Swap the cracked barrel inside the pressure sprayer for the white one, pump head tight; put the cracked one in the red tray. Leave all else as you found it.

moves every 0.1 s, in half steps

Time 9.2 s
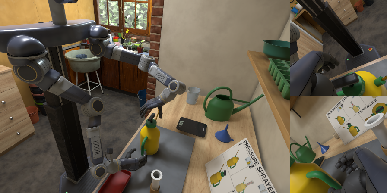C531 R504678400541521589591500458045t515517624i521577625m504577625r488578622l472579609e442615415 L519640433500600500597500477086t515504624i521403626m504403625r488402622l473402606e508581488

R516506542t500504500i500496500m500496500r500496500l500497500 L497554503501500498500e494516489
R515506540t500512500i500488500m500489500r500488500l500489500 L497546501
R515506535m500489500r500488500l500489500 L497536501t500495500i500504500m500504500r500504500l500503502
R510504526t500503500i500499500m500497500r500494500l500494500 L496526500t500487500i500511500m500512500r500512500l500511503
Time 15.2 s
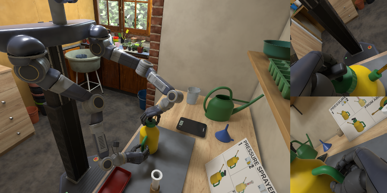C531 R509680411541521589591500458018t515530625i521564625m504564625r488564622l473566609e441614419 L519652433500600500599500484055t514485624i521414625m504416625r487420622l472418610e505588487

R500498504 L499498502501412498500t504468492i499524497m500512498r500503500l500503500e492530577
R499498506 L500500504500396500500t504473494i499520498m500511498
L500500504498386499500t503479496i499516499m500509499e468546608
L500500504498382499500t503485498i499513499m501507499
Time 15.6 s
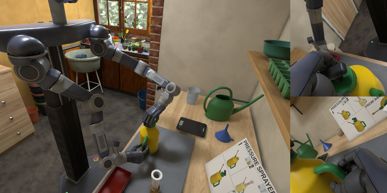C531 R509680412541521589591500458018t515530625i521564625m504564625r488564622l473566609e441614420 L519652433500600501583500556055t514485624i522414625m504416625r487423622l472421610e501597508

L500500504500384500500t503490499i499510500m501505500
L498500504500388500500t503493500i499509500m500504500e438544582
L497500503501392498500t502494500i499508500
L497500503501398498500t502489499i499510499m500505499
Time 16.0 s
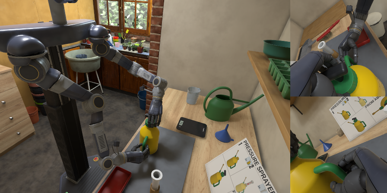C531 R509680412541521589591500458018t515530625i521564625m504564625r488565622l473566609e441614420 L519652434500600501511499599056t516487625i521414626m504417625r487423622l472421610e488606526

Rr500499499 L495500502500402500500t502482497i499513499m500506499
L495500502498404499500t502478496i499515499
L496498500498404499500t502479497i499514499
L496498498500396500500t502481497i499513499
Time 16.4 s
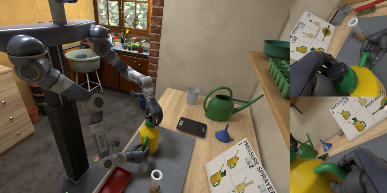C531 R509680412541521589591500458018t515530625i521564625m504564625r488565622l473566609e441614420 L519652435499600500441500581055t516487624i521415625m504418625r487423622l472421610e475617527

L495498498502388501500t502484498i499512499m501504499
L495498498501394498500t501493500i500505500m500502500e489534421
L496500498501408498500t501500500i500499500m500499500
L497498501503438499500t500501500i500498500m500498500r500498500l500498500
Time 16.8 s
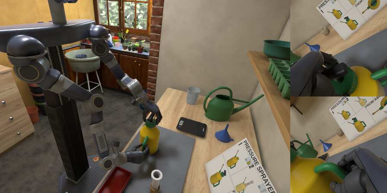C531 R509680412541521589591500458018t515530625i521564625m504564625r488565622l473566609e441614420 L519652435500600499401500516057t515488625i522415625m504417625r487423622l472421610e471626511

L496496500503472499500t501502500i500497500m500497500r500496500l500496500
Rr500498500 L497490501502500501500t501503500i500496500m500496500r500495500l500496500
L496482500502520501500t501511500i500491500m500491500r500485500l500487498
L497476501500528500500t501517499i500488500m500487500r500483500l500484496
